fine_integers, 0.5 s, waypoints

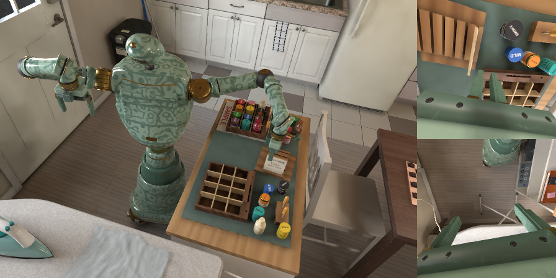R 331 -245 337, 0 0 -100, 0 100 0, 110. L 292 605 161, 9 -3 -100, 96 -25 9, 14. Base. Camera 1227 354 1149, -71 -3 -70, -11 99 6
33068,-24498,33692,-5,-31409,-12,11000,29234,60495,16083,24226,18759,765,1405,0,0,0

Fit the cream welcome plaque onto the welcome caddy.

33116,-24487,33676,-8,-31409,-1,11000,25999,64380,16127,24276,18508,824,1406,1,-1,-1
